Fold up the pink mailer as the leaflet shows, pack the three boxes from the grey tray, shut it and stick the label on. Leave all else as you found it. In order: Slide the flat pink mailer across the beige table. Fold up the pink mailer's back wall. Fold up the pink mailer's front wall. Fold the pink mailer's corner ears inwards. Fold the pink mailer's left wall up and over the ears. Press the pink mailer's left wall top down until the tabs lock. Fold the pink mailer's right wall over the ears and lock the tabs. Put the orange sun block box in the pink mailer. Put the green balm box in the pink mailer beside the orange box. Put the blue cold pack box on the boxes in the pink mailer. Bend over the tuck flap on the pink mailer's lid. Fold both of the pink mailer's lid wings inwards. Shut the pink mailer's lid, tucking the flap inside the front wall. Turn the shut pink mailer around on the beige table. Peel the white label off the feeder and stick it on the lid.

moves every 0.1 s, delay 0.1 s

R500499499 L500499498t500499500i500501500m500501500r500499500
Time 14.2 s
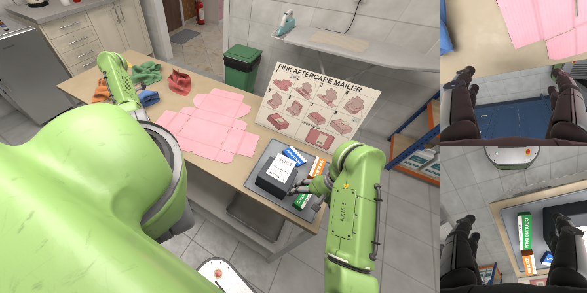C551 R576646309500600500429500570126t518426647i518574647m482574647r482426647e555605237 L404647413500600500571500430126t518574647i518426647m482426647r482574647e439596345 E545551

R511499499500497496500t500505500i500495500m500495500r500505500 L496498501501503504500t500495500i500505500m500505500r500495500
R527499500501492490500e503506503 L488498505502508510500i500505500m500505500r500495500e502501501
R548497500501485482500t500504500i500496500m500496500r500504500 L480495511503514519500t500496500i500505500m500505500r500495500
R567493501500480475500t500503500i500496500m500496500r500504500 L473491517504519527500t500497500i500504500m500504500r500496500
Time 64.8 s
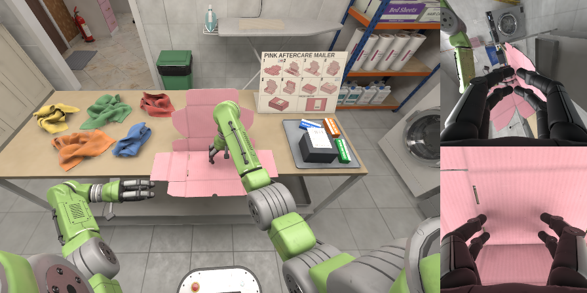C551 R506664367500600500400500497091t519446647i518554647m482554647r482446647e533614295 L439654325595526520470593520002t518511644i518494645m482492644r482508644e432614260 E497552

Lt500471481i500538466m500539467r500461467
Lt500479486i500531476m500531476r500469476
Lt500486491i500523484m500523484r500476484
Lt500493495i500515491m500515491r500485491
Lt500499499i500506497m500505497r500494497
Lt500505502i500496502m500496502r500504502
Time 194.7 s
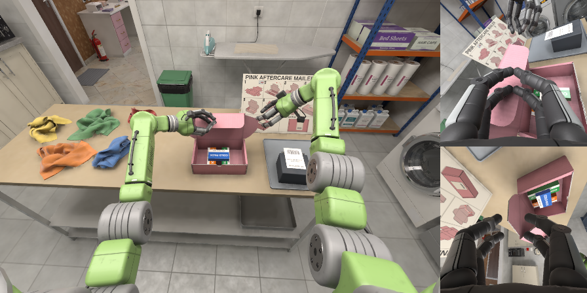C546 R546618407443576531453500412037t518473647i518527647m482526646r482474647e566588314 L491618399582534546524554419000t518506646i518493646m482492646r482506645e447608293 E500546

hold
Lt500498499m500504499
Lr500498500
R499500498
hold
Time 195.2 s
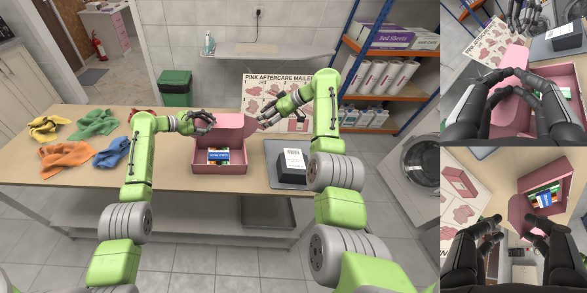C546 R546618407443576531453500412037t518473647i518527647m482526646r482474647e566588314 L491618399582534547524554419000t518506646i518493646m482493646r482506645e447609293 E500546

hold
R499499499 Lm500504499
hold
Lr500497499
L491499492502502502500t500500499i500501499m500502499r500499499
L475495479506505505500t500509500i500492500m500493500r500509501
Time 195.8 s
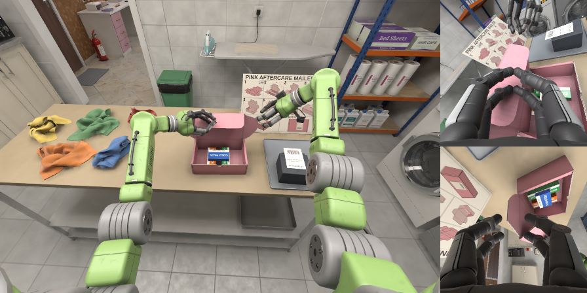C546 R545618407443576531453500412037t518473647i518527647m482526646r482474647e566588314 L491618398582534546523554419000t518506646i518493646m482493646r482506645e447609293 E500546

L466492474510509507500t500519501i500481501m500482501r500519502
L467493481512511508500t500520501i500479501m500480501r500521502
L473496490513512509500m500485500r500515500
L477497497513512509500i500493500m500491500r500507500
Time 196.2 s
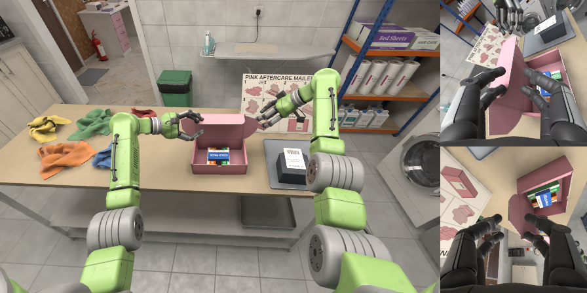C546 R546618407443576531453500412037t518473647i518527647m482526646r482474647e566588314 L477615390584537541504570429037t518527647i518474647m482473647r482526647e441609291 E500546

L480498500513512509500t500501500i500498500m500496500r500502500
L481497501513511509500m500498500
L482497501513511509500t500499500i500501500m500502500
L481497501513511509500m500503500
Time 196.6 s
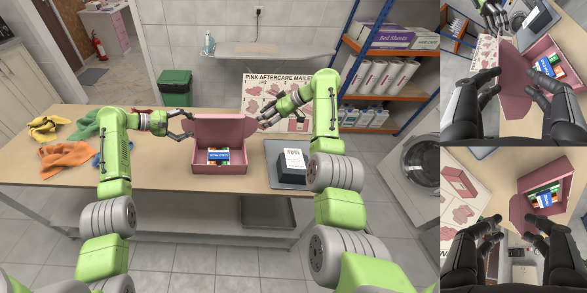C546 R545618407443576531453500412037t518473647i518527647m482526646r482474647e566588313 L469615390585540534484581444040t518528647i518472647m482470647r482528647e436605295 E500546

L483497501513511509500t500499500r500499500
L485498502513511509500
L487498503513511509500m500501500
L489499503513511510500
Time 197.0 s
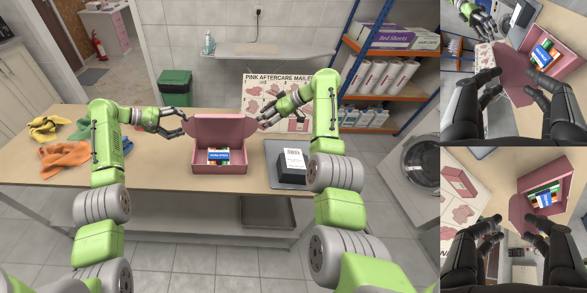C546 R546618407443576531453500412037t518473647i518527647m482526646r482474647e566588313 L463614391585545529467587462039t518527647i518473647m482472647r482527647e433602300 E500546

L491499504513511510500
L492499504513511509500
L493499504513511509500
L495499504513511509500
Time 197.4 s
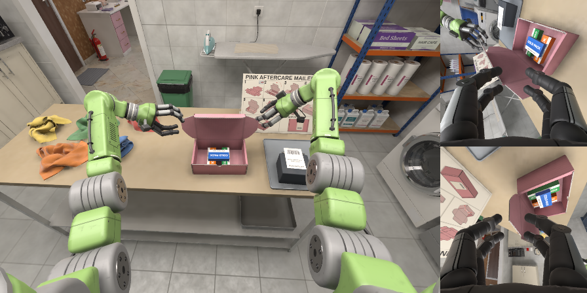C546 R546618407443576531453500412037t518473647i518527647m482526646r482474647e566588313 L458614393582552523449586490039t518527647i518473647m482473647r482527647e431596306 E500546

L496499504513510509500
L497500504513510510500
L497499505513511510500
L498499505513511509500
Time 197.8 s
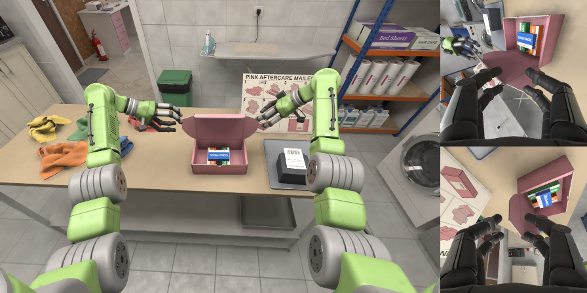C546 R546618406443576531453500412037t518473647i518527647m482526646r482474647e566588313 L457615396578559521438577515039t518527647i518473647m482473647r482527647e430593310 E500546

L498500505513511509500
L499501505514511509500
L499500505514511509500
L499500504513510509500
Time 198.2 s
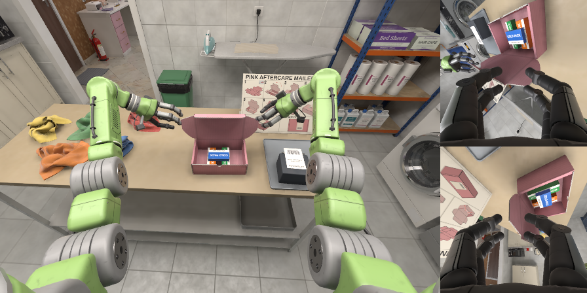C546 R546618406443576531453500412037t518473647i518527647m482526646r482474647e566588313 L456616399574564520434563540039t518527647i518473647m482473647r482527647e431592313 E500546

L500500504513510509500
L500501505513511509500
L500500505513511509500
L500500505514511509500
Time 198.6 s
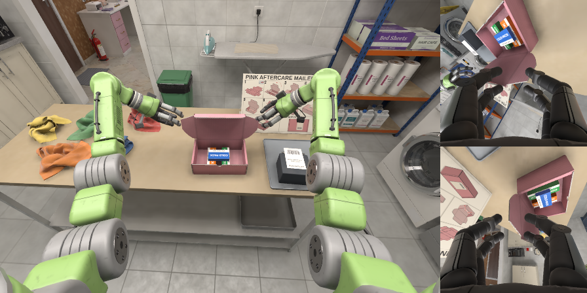C546 R546618406443576531453500412037t518473647i518527647m482526646r482474647e566588313 L455616401568570522435545561039t518527647i518473647m482473647r482527647e432591315 E500546

L500501505514511509500
L500500505513511510500
L500500504513510509500
L500500504514510509500
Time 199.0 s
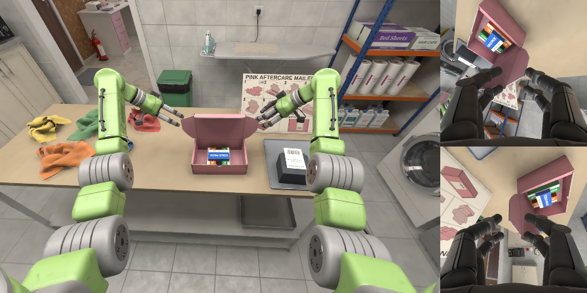C546 R546618406443576531453500412037t518473647i518527647m482526646r482474647e566588313 L455617404563574524441525576039t518527647i518473647m482473647r482527647e433592316 E500546

L500501504513511509500
L500501505513511509500
L500500503510508507500
L500499501505504503500
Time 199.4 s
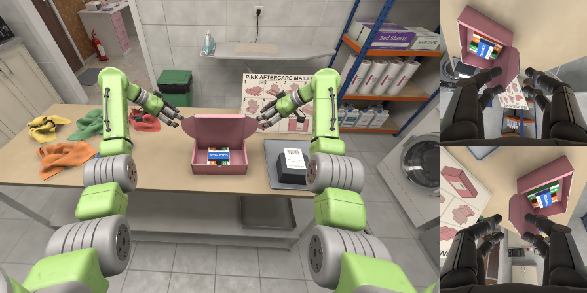C546 R546618406443576531453500412037t518473647i518527647m482526646r482474647e566588313 L455618407557576530453501588039t518527647i518473647m482473647r482527647e435594316 E500546

L500499499502501501500
hold
hold
R494507502 L507508501
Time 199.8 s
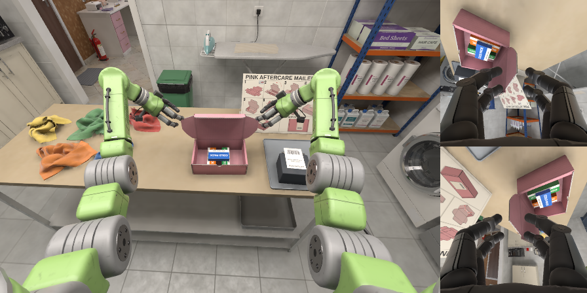C546 R546618406443576531453500412037t518473647i518527647m482526646r482474647e566588313 L455617407557576530454499589039t518527647i518473647m482473647r482527647e435594316 E500546

R488516505 L513517505
R485519506 L515519506
R486518506 L513517506500499500500
R487516505 L513516505
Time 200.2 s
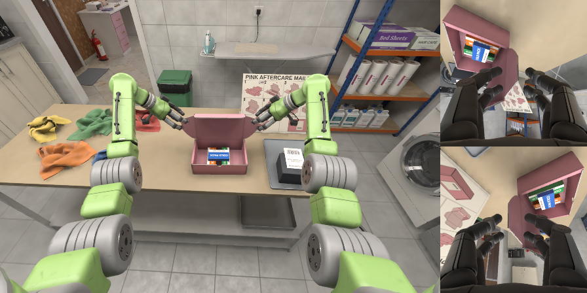C546 R540625409443576530453500412037t518473647i518527647m482526646r482474647e563590314 L460625410557577530454500589039t518527647i518473647m482473647r482527647e438596317 E500546

R488514504 L512515504
R493508502 L507509502
R498503500 L503502499
hold
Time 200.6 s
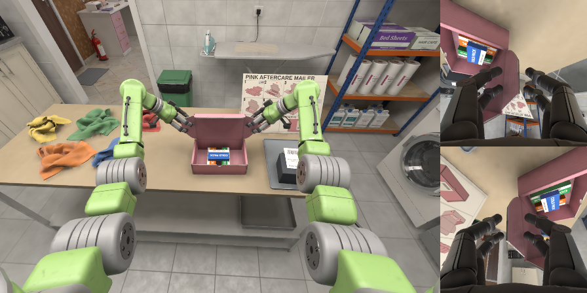C546 R537630411443576531453500412037t518473647i518527647m482526646r482474647e561591315 L463630412557577530453500588039t518527647i518473647m482473647r482527647e440597317 E500546

hold
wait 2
R500499498
L501499497
hold
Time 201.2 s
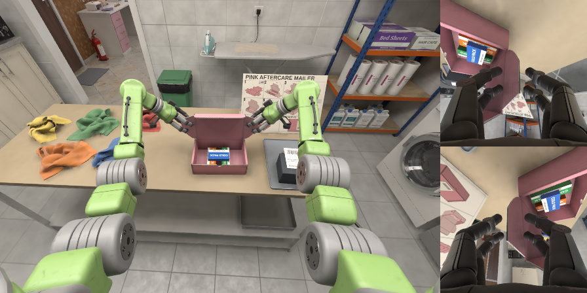C546 R537630411443576531453500412037t518473647i518527647m482526646r482474647e561592315 L463629412557577530453500588039t518527647i518473647m482473647r482527647e440598317 E500546

hold
hold
R500499497500501500500t500503500i500497500m500498500r500503500 L500499497t500497500i500504500m500503500r500497500
R499499496500502500500t500505500i500495500m500496500r500505500 L500499496500499500500t500494500i500506500m500506500r500494500
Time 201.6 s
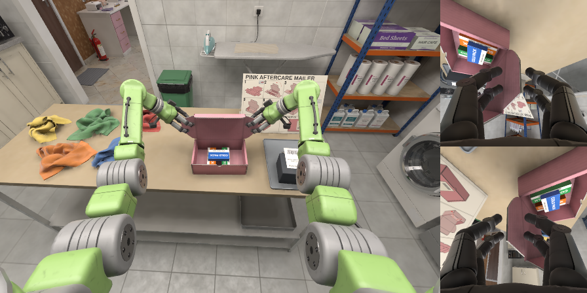C546 R537630411443576531453500412037t518473647i518527647m482526646r482474647e561592315 L464629411557577531453500588038t518527647i518473647m482473647r482527647e440598317 E500546

R499499495t500505500i500495500m500496500 L500498496500498500500i500506500
R499499495500501500500t500505500i500495500m500496500r500505500 L501498496t500494500i500506500m500506500r500494500
R499499496500502500500t500505500i500495500m500496500r500505500 L501500495500499500500t500494500i500506500m500506500r500494500
R499500496t500505500i500495500m500496500r500505500 L501499496500498500500t500494500i500506500m500506500r500494500
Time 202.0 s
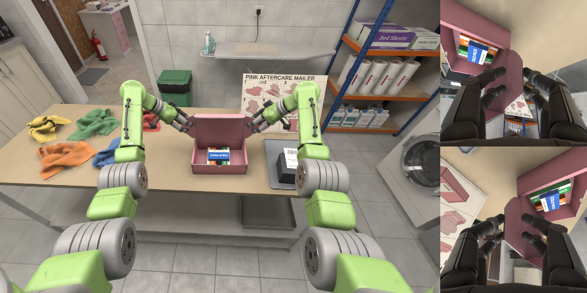C546 R537629410444576532450500413025t518480647i518521647m482522646r482479647e561593314 L464629410556577532451500587024t518520647i518480647m482480647r482520647e440600316 E500546

R499499496500501500500t500505500i500495500m500496500r500505500 L501499496t500494500i500506500m500506500r500494500
R499499496500502500500t500506500i500495500m500496500r500505500 L501499496500499500500t500500499i500506500m500501500r500494500
R499499496t500500499i500495500m500496500r500505500 L500499495500498500500i500506499r500494499
R499499496500501500500i500495500m500496500r500505500 L501499495i500506499r500494499
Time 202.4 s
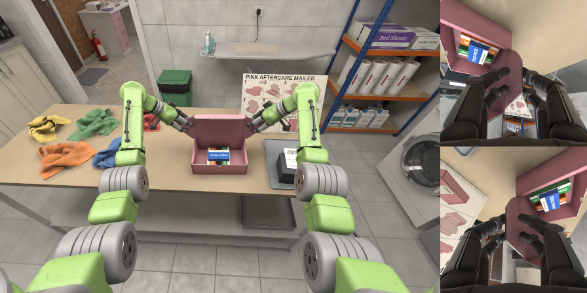C546 R536630409445576534448500415014t518485647i518514647m482517647r482486647e560596312 L464629409555577533449500586014t518517647i518488647m482483647r482512647e441602314 E500546

R500499495500502500500i500495500m500501500r500505500 L501499496500498500500i500506500r500495500
R500499495500503500500i500495500r500505500 L501499496500497500500i500505500r500496500
R498499495499508500500t501500500i500495500r500505500 L502499495499492500500t501500500i500505500r500496500
R496499494498514500500i500495500r500505500 L503498494498486500500t500496499i500505498m500508498r500495498
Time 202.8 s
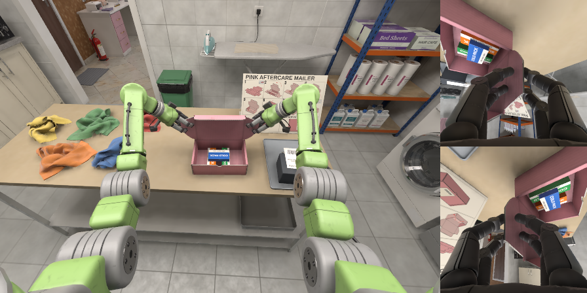C546 R536630408447577537443500418010t518482647i518508647m482518647r482492647e559598309 L464629408553577536444500583009t518519647i518494647m482483647r482507646e442605312 E500546

R495499493497518500500t500503499i500496498m500495498r500504498 L504498493497482500500t500489496i500513493m500517493r500487493
R495499493498519499500t499510496i500489494m500486495r500511494 L505498493498481500500t500483493i500519488m500525489r500481488
R494499494499519499500t499516493i500482489m500478491r500518489 L507499494499482500500t500483492i500516489m500524488r500482489
R493499494500518500500t500518493i500482490m500477490r500518490 L507499494500482500500t500484493i500515491m500522489
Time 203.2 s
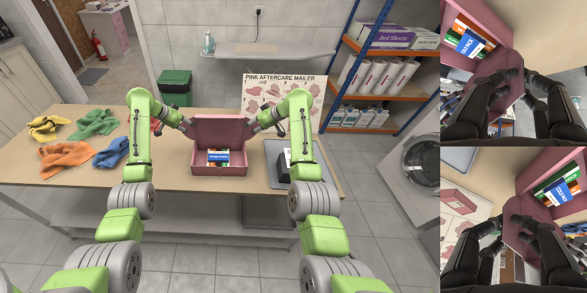C546 R535630406459578547423498436000t518484645i518500643m482515645r482498644e555604303 L466629406541578546424502565000t519515645i518500643m482487646r482503644e446612306 E500546

R492498494500518500500t500515494i500485491r500517490 L508498494500481500500t500485494m500521490
R492498494500519500500 L508498494500481500500t500486494
R491498494501519500500m500481492 L509499494501482500500m500519491r500481489
R490499494501518500500i500484491m500482492 L510499494501482501500
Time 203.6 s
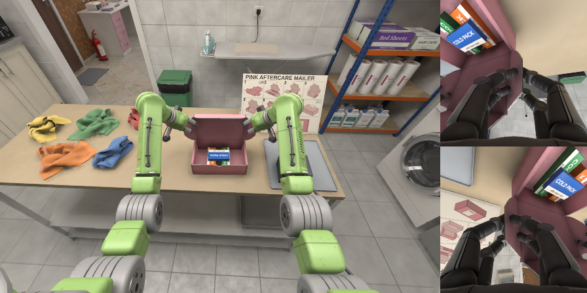C546 R532629404474578556408499460000t518486645i518500643m482512645r482497644e550609296 L468629404527578556409501542000t519514645i518500643m482489645r482503644e451617301 E500546

R489499494501518499500m500483492r500519489 L511499494501482501500
R488499495502518499500 L512499494502482500500
R487500495502518500500m500485493r500519490 L513499494503482500500
R487500495503518500500 L513500494503482500500m500515493r500480489
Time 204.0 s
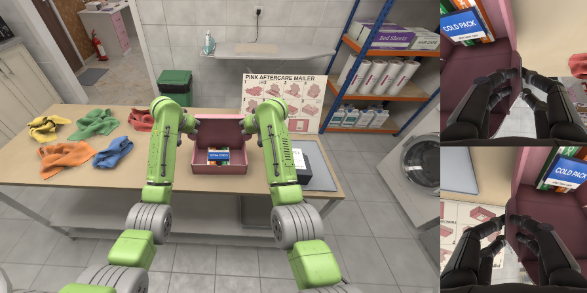C546 R530630402489578562401500483000t519486645i518500643m482510644r482495645e545611293 L470629402512578562402500518000t519514645i518500643m482491645r482505645e456619298 E500546

R486501494505517500500 L514501494505483500500
R486503492508515500500t500512495i500483490m500489494r500521488 L515503492508485499500i500516490m500512494r500478488
R487505490511513501500 L514504490510488499500t499488495m500510495
R488507489513510501500t500511495i500483489m500493496r500524486 L512507489512490499500
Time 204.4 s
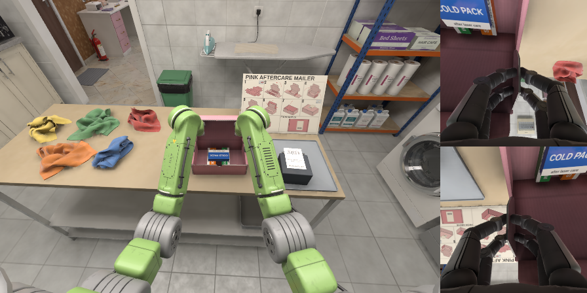C546 R526630400507570571401499511000t519487645i518501643m482506643r482492646e539617286 L474630400495570571400501491000t519513645i518499644m482495643r482509646e463625290 E500546

R490510488515505500500 L509509488515495500500i500518489m501507496r500474486
R493512486517501500500m500496499 L507512486517499500500
R495514485518499500500 L506514486519500500500m501505497
R495516486518499499500 L505515487519501500500
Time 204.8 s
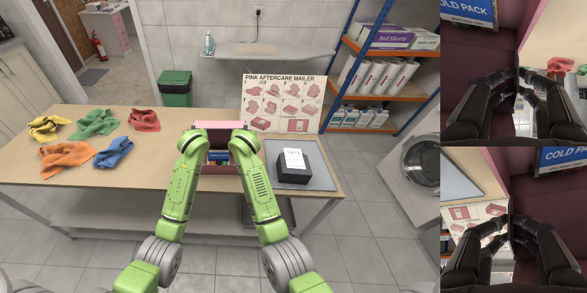C546 R525633396511554583401495516000t519487645i518501643m482505643r482491646e540624277 L475633396490555583401505485000t519512645i518499644m482496643r482510646e462633280 E500546

R495517487519499499500 L504517488519502501500m501504499r501473485
R496518489519498498500i500481488m500497499r500527484 L504518489518503502500
R498519490518497497500 L503519490518503502500
R499520491518496497500 L501519491519504503500m501504498r501472484
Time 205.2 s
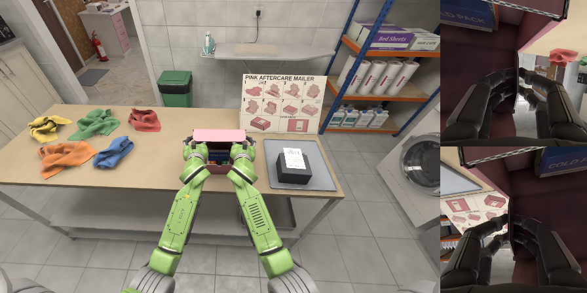C546 R525638392512529595401492515000t519488645i518501643m482505643r482491646e543634263 L475638392490530595401509487000t519512645i518499644m482496644r482510647e459642265 E500546

R500520492519495496500 L500520492519504504500
R500520493517495496500t500510496m500498499r500527484 L500519493517504504500
R498514495510496497500 L502513495511504503500
R497507498504498498500 Lt499490496i501519488m501504499r501472484
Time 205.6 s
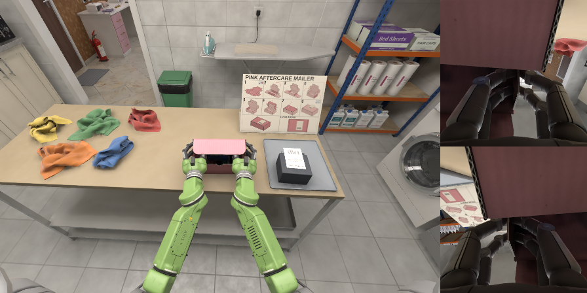C546 R526644388507505600401492508000t519487645i518501643m482506643r482492646e547642254 L474644388493505600401508493000t519512645i518499644m482495643r482509646e455646254 E500546

hold
Li501519488m501503499
Rm500498500r500527484 Lt500492496i501515491m501502499r501478488
Lt500497499i500505498m500501500r500492497
Lt500501500i500499500m500499500r500501500
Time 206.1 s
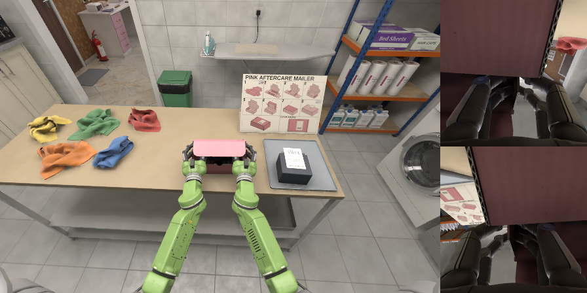C546 R526644388507503600401492507000t519488645i518501643m482506643r482492646e547643253 L474644388494503600400508494000t518512645i518499644m482495644r482509646e454647252 E500546

Rt499509496i500480487r500528483 Lt500501500i500499500
Lt500502499i500499499m500497500r500500499
Lt500502500i500498500m500497500r500499499
Lt500504500i500493501m500492501r500503499
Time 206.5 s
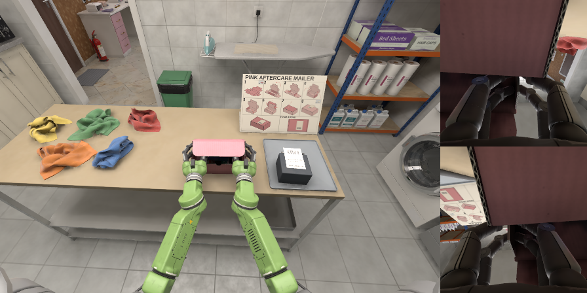C546 R525644388506503600401492507000t519488645i518501643m482506644r482492645e547643253 L475644388495503600400507495002t519515645i518497644m482494644r482514647e454647252 E500546

Rr500528483 Lt500506501i500487502m500491502r500504499
Lt500506501i500488502m500491502r500504499
Lt500505501i500491502
L500500497t500501501i500500501m500499501r500500499
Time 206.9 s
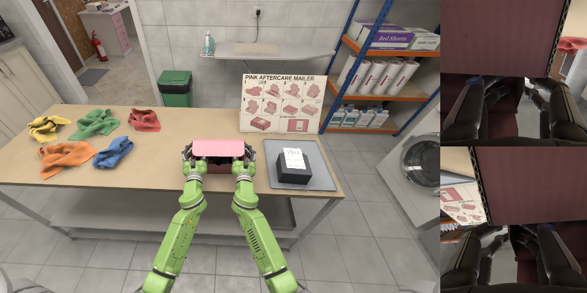C546 R525644388506503600401492506000t519488645i518502643m482507644r482493645e547643253 L475645388495503600400507495020t519522646i518486646m482485645r482519646e454647252 E500546

Rm500496499 L498500485499502501500t500494498i500509497m500507498r500491497
Rt500508497i500480487 L495499474498503503500t500487496i500518493m500516494r500482494
L490498473497507504500t500483494i500522490m500521491r500476491
L486497478495510503500t500492498i500510496m500511496r500485495
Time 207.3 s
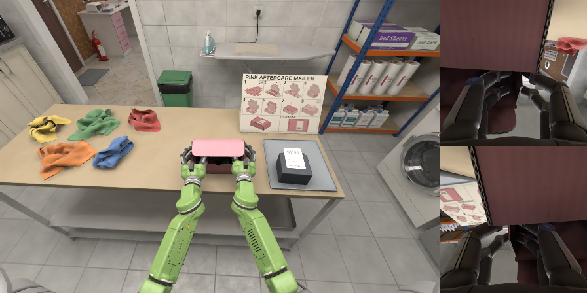C546 R525644388506503600401492506000t519488645i518502643m482507644r482493645e547643252 L474645381498506600400504498003t519515644i518496642m482494642r482513644e451647243 E500546

Ri500479486 L484495487495511503500t500507504i500481506m500484506r500509503
Rt500506497i500479487m500494498r500528481 L484495495496510503500t500511505i500476507m500482506r500512504
Rr500526483 L484495499496509502500t500507503i500477505m500484503
L485496500495510501500i500485502r500504501
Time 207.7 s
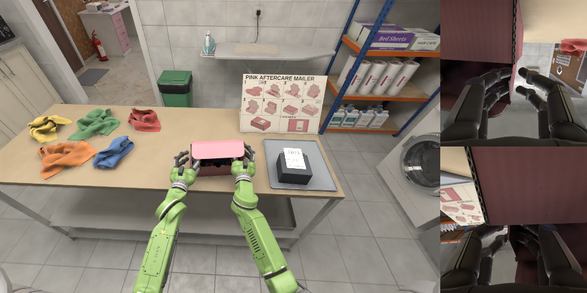C546 R525644388506503600400492506000t519489645i518503643m482508644r482494645e547643253 L469644377512513599401501512016t519517646i518485646m482482647r482515646e451644239 E500546

L482495501493513502500i500494501
L478493501492516503500i500503500m500504499
Ri500478486r500527482 L476493501492518503500i500507499m500512498
L479494500493516502500i500509498m500514497
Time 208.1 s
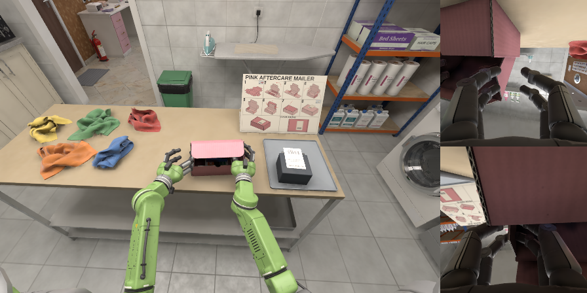C546 R524644388506503600400492506000t519489644i518503643m482508644r482495645e547643253 L462643377529523593404500529032t519519647i518472648m482466649r482520647e452643243 E500546

Rr500526483 L488496499496509501500
L496499499498503501500
Lm500502500
Rt500505498
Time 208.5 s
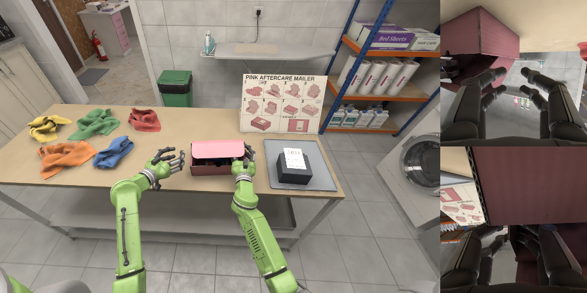C546 R525644388506503600400492506000t519489645i518503643m482508644r482494645e547643253 L456641376541529586410500543023t519519647i518480647m482480646r482520647e450643250 E500546

hold
Ri500478486
L501500501
hold
Ri500477486
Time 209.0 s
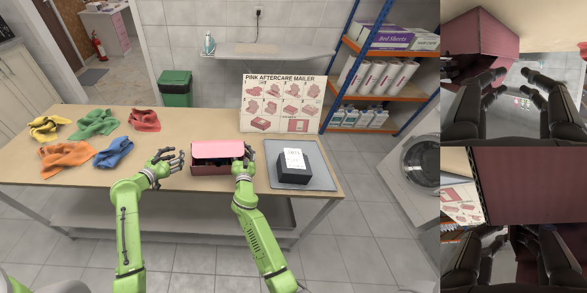C546 R525644388506503600400492506000t519489645i518503643m482508644r482494645e547643253 L456641377541529586410500543023t519519647i518480647m482481646r482520647e450643251 E500546

hold
hold
Ri500477485 L497490507494505500500t500495500i500504500m500503500r500495500
L494480515488509500500t500494500i500505500m500504500r500494500
L492475520485510501500t500494500i500505500m500504500r500494500
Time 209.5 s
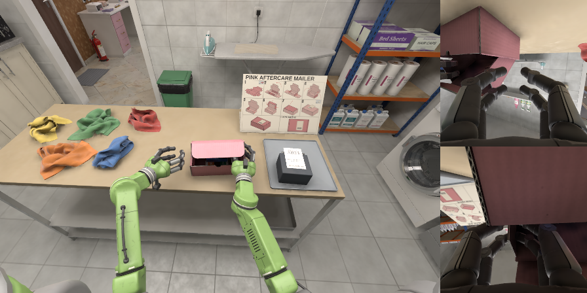C546 R525644388506503600400492506000t519489645i518503643m482508644r482494645e547643253 L456640378544532584411502546021t519518647i518481647m482481646r482519647e449642254 E500546

L494476519484510502500t500494500i500505500m500504500r500494500
L499475518484510502500t500494500i500505500m500504500r500494500
L505475517484509502500t500494500i500505500m500505500r500494500
L512476516483507503500t500494500i500505500m500505500r500494500
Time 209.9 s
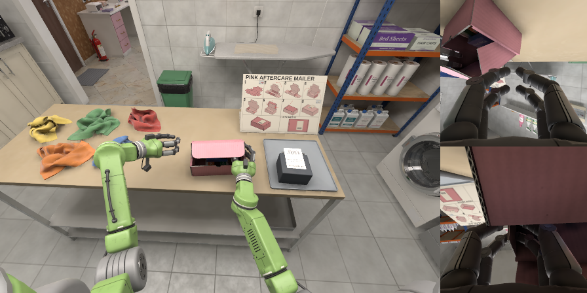C546 R525644388506503600400492506000t519489645i518503643m482508644r482494645e547643253 L454630387555552565419513558005t519509647i518488647m482487646r482510647e440628282 E500546

L519477515482505504500i500505500m500505500r500495500
L525478515482504505500i500505500m500505500
L529481515483503505500t500499499m500505500
L534488517483502505500t500497498i500504498m500503499r500496498
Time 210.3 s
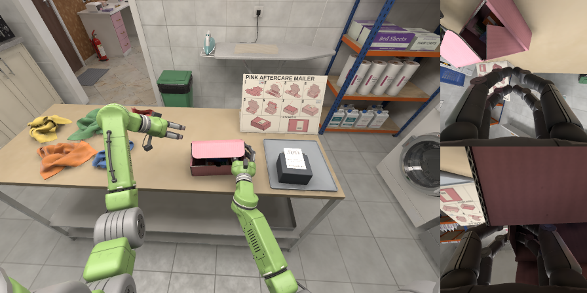C546 R525644388506503600401492506000t519489645i518503643m482508644r482494645e547643252 L463621393556569545423524559000t519505648i518492648m482492647r482506648e442612300 E500546

L538496520484502506500t500496498i500505497m500503498r500494497
L541507522486501507500t500495498i500506497m500504497r500493497
L542516522488500507500
L539525518491499506500m500505498
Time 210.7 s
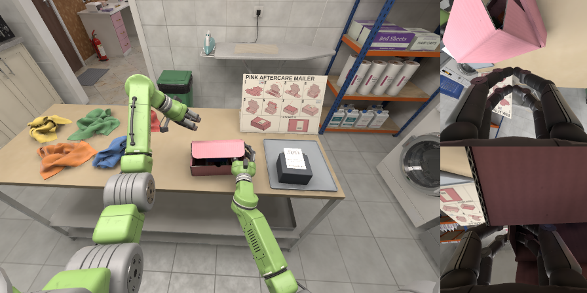C546 R525644388506503600401492506000t519489645i518503643m482508644r482494645e547643252 L479622401551582526422531554000t519505647i518493647m482492646r482505647e451596314 E500546

L534528512494499505500
L524529503
L513525496
L505516494t500496498
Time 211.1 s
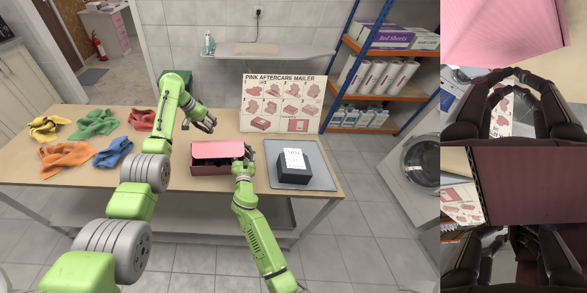C546 R525644387506503600401492506000t519489645i518503643m482508644r482494645e547643252 L491634405546587519420531551000t519505647i518493647m482492646r482504647e457595317 E500546

Li500505498m500505498
L500501499500500500500
Lt500497498
hold
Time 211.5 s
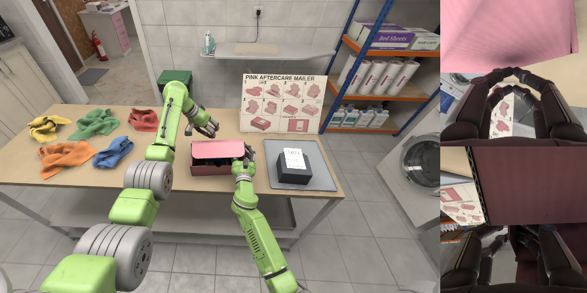C546 R525644387506503600401492506000t519489645i518503643m482508644r482494645e547643252 L492636404546587520420531551000t519505647i518492647m482492646r482504647e457597316 E500546

Rt500504499i500482489m500495499r500520488
Rt500501500i500493497m500498500r500507497 Lm500504498
Rt500499500i500501500m500501500r500499500 L500499499
Ri500501500m500501500r500499500
Rt500498500i500501500m500502500r500499500 Lr500495498
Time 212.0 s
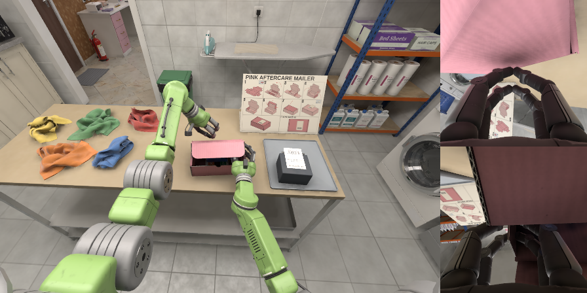C546 R525645387506503600400493506001t519488645i518505644m482509645r482492646e547643252 L492636404546587520420531551000t519505646i518493647m482492646r482504647e457597316 E500546

Rt500497500i500501500m500502500r500499500 Li500504498r500496498
Rt500495500i500507500m500506500r500493500
Rt500496500i500512501m500507501r500490500 Lt500497498
Rt499497501i500512502m500507502r500491501
